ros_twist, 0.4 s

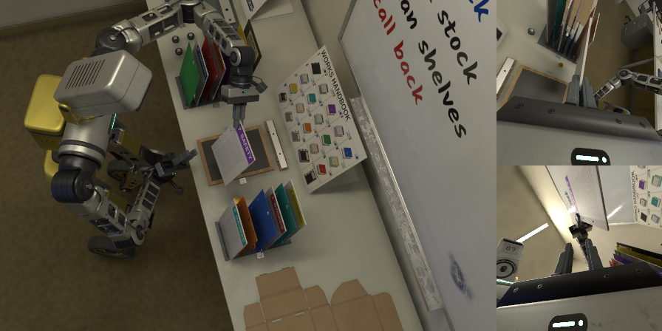R 317 28 142, 59 29 75, 59 48 -65, 24. L 462 86 309, 9 -75 -66, -80 -45 41, 4. Base. Camera 501 -643 1916, 1 35 -94, 99 15 6

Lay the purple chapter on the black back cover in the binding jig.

right_twist: {linear: {x: 0.000, y: 0.000, z: 0.000}, angular: {x: 0.00, y: 0.00, z: 0.00}}
right_gripper: {position: 0.024}
left_twist: {linear: {x: -0.072, y: 0.118, z: 0.043}, angular: {x: -0.17, y: 0.58, z: 0.22}}
left_gripper: {position: 0.000}
cmd_vel: {linear: {x: 0.000, y: 0.000}, angular: {z: 0.000}}
